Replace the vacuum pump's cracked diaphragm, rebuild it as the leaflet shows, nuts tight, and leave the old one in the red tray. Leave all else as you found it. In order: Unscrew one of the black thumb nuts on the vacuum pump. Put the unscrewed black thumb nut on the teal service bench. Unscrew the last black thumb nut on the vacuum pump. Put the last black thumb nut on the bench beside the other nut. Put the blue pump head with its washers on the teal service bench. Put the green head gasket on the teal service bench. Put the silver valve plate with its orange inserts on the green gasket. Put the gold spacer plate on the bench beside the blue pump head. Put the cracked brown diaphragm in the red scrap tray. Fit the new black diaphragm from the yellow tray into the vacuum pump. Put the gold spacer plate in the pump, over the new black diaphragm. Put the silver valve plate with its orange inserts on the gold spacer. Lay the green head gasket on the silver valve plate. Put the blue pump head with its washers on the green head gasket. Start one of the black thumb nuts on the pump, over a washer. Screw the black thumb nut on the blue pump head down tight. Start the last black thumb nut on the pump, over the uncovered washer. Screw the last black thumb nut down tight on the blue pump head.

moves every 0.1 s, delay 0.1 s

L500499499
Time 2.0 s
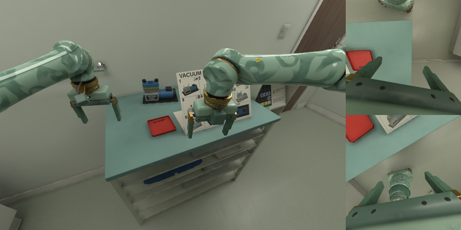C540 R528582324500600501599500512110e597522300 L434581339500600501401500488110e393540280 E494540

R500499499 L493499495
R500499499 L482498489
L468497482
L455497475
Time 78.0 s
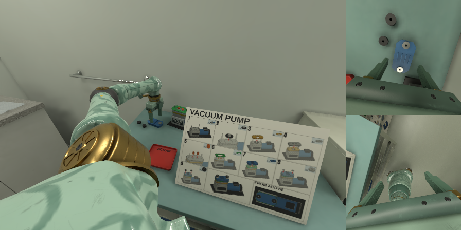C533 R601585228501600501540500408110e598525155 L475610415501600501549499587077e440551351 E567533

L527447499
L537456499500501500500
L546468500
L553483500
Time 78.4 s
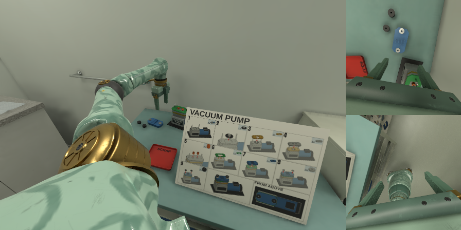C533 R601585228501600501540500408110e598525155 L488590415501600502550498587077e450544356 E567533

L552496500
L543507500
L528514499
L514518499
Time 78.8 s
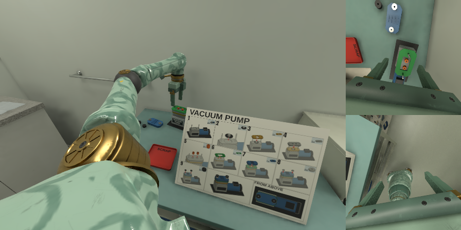C533 R600585228501600501540500408110e597525155 L506588416500600501550499587077e461539358 E567533

L504516500
L501509500
hold
hold
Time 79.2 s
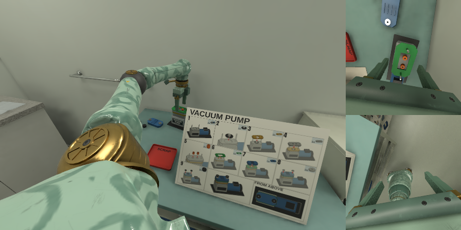C533 R601585228501600501540500408110e598525155 L510595416501600502550498587077e464540359 E567533

L499499500
hold
hold
hold
L501503499499501500500
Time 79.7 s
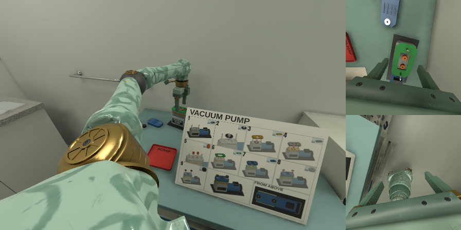C533 R601585228501600501540500408110e598525155 L510595416501600502550498587077e464540359 E567533

L502507498
L501509499
L499508499
L499504500
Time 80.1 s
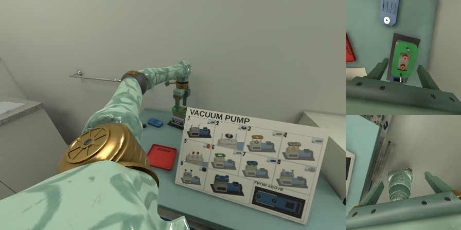C533 R601585228501600501540500408110e597525155 L511597416501600501550499586077e465541359 E567533

L500501500
hold
hold
L499499499501500500472
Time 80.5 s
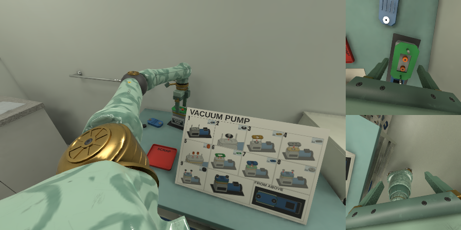C533 R601585228501600501540500408110e597525155 L511599416501600501550499586077e465541359 E567533

hold
L500499500500500500500
hold
hold
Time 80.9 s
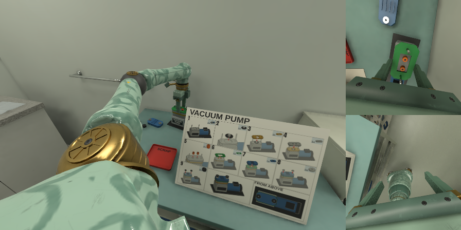C533 R601585228501600501540500408110e598525155 L511599416501600502550498586057e464541359 E567533

L499500499
hold
hold
L499491499
L499483500
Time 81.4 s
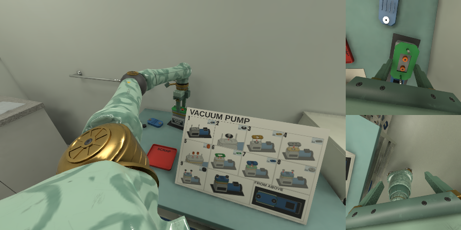C533 R601585228501600501540500408110e597525155 L511598416501600501550498586057e464541359 E567533

L500478499
L500478498
L499479495
L498481488
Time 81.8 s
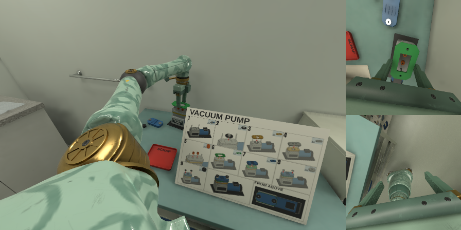C533 R601585228501600501540500408110e597525155 L511589415501600501550498586057e464539359 E567533

L497487474
L495497462
L495512458
L495524459499499500500
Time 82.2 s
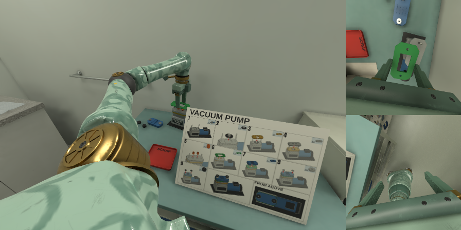C533 R601585228501600501540500408110e598525155 L510586403501600503550497586057e455541357 E567533

L496536464
L496545469
L496548473
L497547474
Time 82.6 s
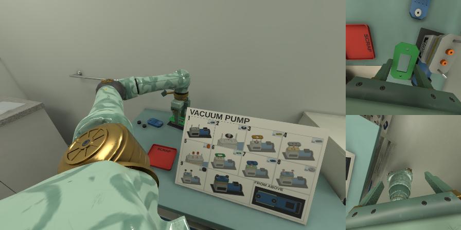C533 R601585228501600501540500408110e598525155 L508603388500600502550498587057e445546354 E567533

L498544478
L498538484
L498527491e500505499
L498517497500499500500
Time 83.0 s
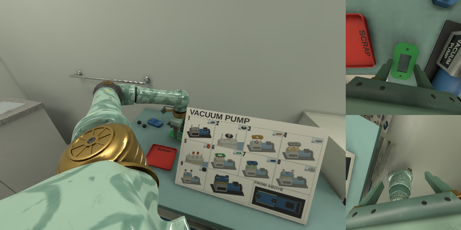C533 R601585228501600501540500408110e597525155 L508621380500600502550499587057e442548353 E567533

L500511499
L500508500
L499505500
hold
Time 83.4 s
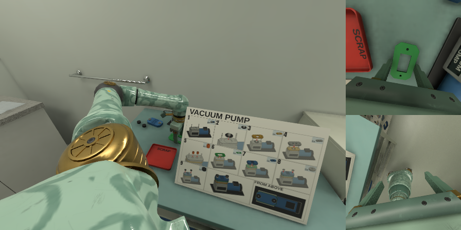C533 R600584228501600501540500408110e597525155 L507625380500600501549499587057e443548353 E567533

hold
L500500500
hold
hold
L500500499500500500520
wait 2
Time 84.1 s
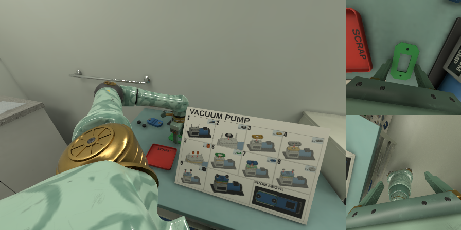C533 R600584228501600501540500408110e597525155 L508625380500600501549499587076e443548353 E567533

L499499500
L499497500
L500488500
L500476502
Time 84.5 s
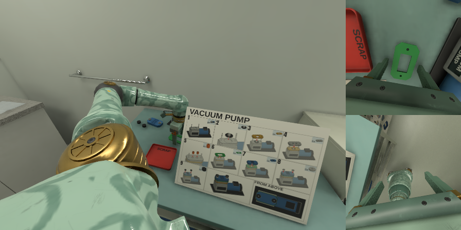C533 R600584228501600501540500408110e597525155 L507624380500600501549499587077e443548353 E567533

L500462507
L501451513
L502446518500501500500
L502446522
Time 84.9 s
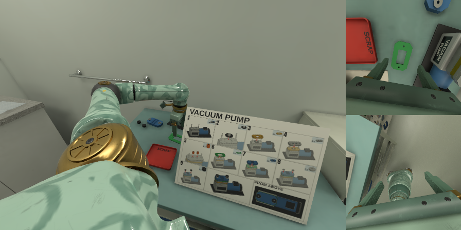C533 R600584228501600501540500408110e597525155 L508606384501600501549498587077e442547353 E567533

L503454530
L503465539
L504480547e531486510
L505492550500501500500
